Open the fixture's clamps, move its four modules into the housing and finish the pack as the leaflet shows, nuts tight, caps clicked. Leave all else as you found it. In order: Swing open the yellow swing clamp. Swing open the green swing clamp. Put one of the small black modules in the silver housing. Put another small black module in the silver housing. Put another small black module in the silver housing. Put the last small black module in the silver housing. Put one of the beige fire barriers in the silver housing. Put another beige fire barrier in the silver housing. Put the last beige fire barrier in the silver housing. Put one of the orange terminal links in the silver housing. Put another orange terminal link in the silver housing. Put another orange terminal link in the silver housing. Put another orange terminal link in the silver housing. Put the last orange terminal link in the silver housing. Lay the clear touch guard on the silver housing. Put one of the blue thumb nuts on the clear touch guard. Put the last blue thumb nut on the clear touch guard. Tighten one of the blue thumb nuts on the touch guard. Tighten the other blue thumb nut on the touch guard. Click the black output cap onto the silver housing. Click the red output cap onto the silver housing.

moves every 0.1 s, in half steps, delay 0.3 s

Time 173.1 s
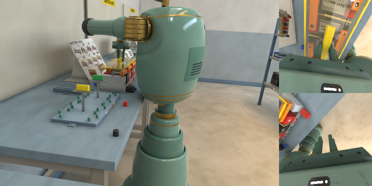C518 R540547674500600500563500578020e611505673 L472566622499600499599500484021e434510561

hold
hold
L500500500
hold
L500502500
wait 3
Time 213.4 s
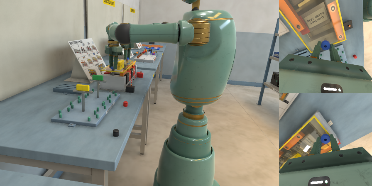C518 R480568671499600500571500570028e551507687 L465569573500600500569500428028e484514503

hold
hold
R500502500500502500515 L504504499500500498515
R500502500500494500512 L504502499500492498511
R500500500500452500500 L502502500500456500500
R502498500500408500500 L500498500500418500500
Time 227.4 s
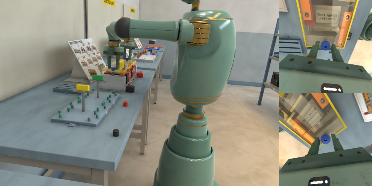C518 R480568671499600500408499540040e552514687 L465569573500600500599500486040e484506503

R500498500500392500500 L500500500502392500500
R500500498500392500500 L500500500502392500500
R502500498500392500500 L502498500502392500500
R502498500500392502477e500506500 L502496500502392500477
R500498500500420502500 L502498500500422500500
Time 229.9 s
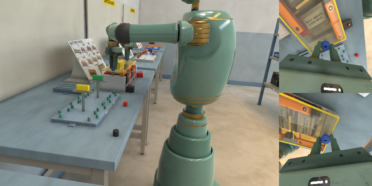C518 R480568671499600500479499598029e551511687 L465569573500600499547499412028e484516503

R502500500500608500500 L502500498498610500500
R502500500500608500500 L502500498498608500500
R502500500500610500500 L502500498498610500500
R502500500500608500500e498482498 L502502498498610500500
R502500500500608500500 L502502498498608500500
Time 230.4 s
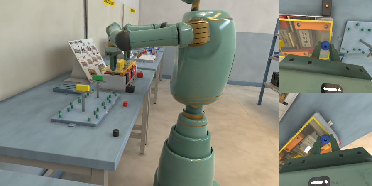C518 R480568671499600500574500568029e551508687 L465569573499600499447499415028e486524504

R502500500500580500500 L502502498500578502500
R502498500500534500500 L502502498500536502500
R502498498500508500500
L502502498498500500500
hold
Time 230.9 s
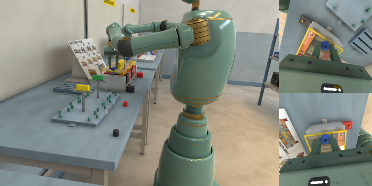C518 R480569671499600500599501487029e551505686 L465569573499600500401499486028e487530505

R502498498500498500515 L502502498498498500514
R502498498500498500511 L502500498498498500512
hold
hold
R500500500
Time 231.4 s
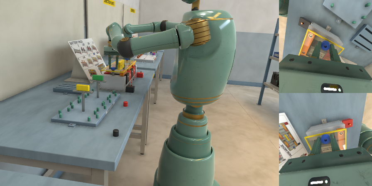C518 R480569671500600500599500486040e551505686 L465569573499600500401499487042e487530505

R500500500500472500500 L500498500500472500500
R500498500500426500500 L500498500502426500500
R502498500500400500500 L502498500502398500500
R502500500500392500500 L502498500500392500500
R502500500500390500500 L500500500500392500500
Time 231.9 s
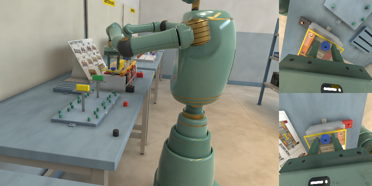C518 R480568671499600500600501503040e551506686 L465569573499600499404499471040e487527505

R500500502500392500500 L500500500502392500500
R500498500500392498500 L500498498502392500500
R502498500500392498500 L502496498502392500500
R502500498500392500500 L502498500502392498500
R502500500500392500500 L500500500502392498500
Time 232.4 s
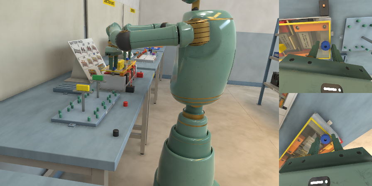C518 R480569671499600500548500588040e551510687 L465569573499600500477500403040e485519503

R500498500500392500500e500506500 L500498500500392500500
R500498500500392500500 L502498500500392500500
R500498500500392500500 L502498500502392498500
R502500500500392500500 L500498500502392498500
R502500500500392500500 L500498500502392500500
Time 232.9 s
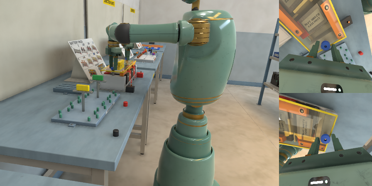C518 R480568671499600500449499586040e551513687 L465569573499600500572501431040e484511502

R502500500500392500500 L502498500502392500500
R500500498500392500500 L502498500502392498500
R500498498500392500500 L500498500502392498500
R502498500500392500500e500506500 L500498500502392500500
R502500500500392500500 L502498502500392500500
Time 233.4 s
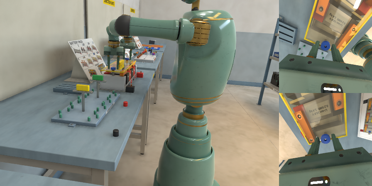C518 R480569671499600500400499499040e551516687 L465569573499600501596501528040e484503503

R502500500500392500500 L502498502502392498500
R500500500500392500477 L500498500502394498477
R500498498500420500500 L500498498502422500500
R500498500500464500500 L502498500500466500500
L502498502
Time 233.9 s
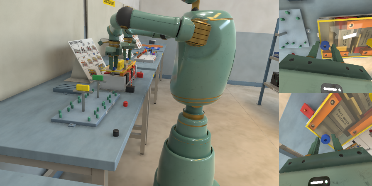C518 R480569671499600500450500413037e551519686 L465569573499600501524500597040e486495506

L502498502502500500500
R500498500500530500500 L502498502500530500500
R500498500500576500500 L502498502500574500500
R500498500500602500500 L502498502500602500500
R502498500500608500500 L502498502500610500500
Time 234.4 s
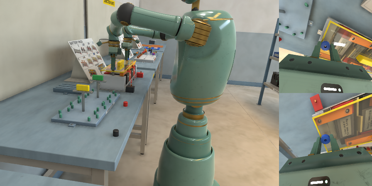C518 R480569671499600500472500404028e551519686 L465569572498600500502500600028e486494506

R502498500500610500500 L502498500498612500500
R502498500500610500500 L502500500498612502500
R502498500502610500500 L502500500498610502500
R502498500502610500500e496480501 L502500500498608502500
R502498500500608500500 L502500498498610502500
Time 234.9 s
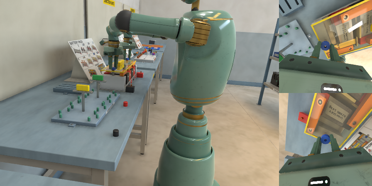C518 R480569671499600500405499469028e551517687 L465569573499600501583500556028e484504503

R502498500500608500500 L502500498498610502500
R502498500500608500500 L502500498500608502500
R502498500500608500500 L500500498500608502500
R502498500502608500500 L500500498500608502500
R502498500502608500500 L500500498501608504500
